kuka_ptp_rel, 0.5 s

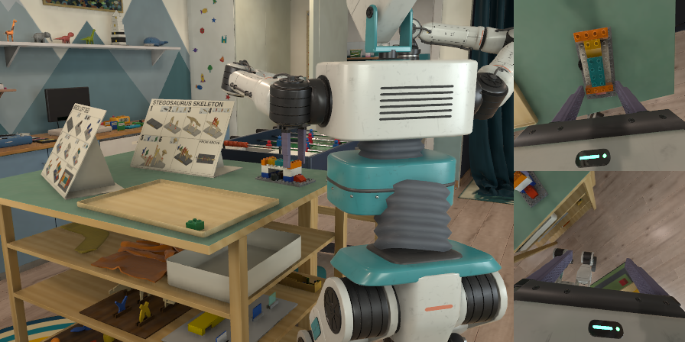R joints 127 52 -99 114 -61 99 -116, 369 -218 232, 0 0 -100, -2 -100 0, 128. L joints 99 15 -103 68 -78 84 89, 553 84 71, 0 0 -100, 62 -79 0, 74. Torso joints 249. Base. Camera -982 537 394, 96 -20 -22, -21 -98 -2

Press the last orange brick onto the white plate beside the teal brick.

R: PTP_REL {A1 0.00, A2 0.06, A3 0.00, A4 0.11, A5 -0.02, A6 -0.04, A7 0.05}
L: PTP_REL {A1 2.92, A2 0.44, A3 1.42, A4 0.89, A5 1.62, A6 2.98, A7 0.53}
L: GRIP(114.2)
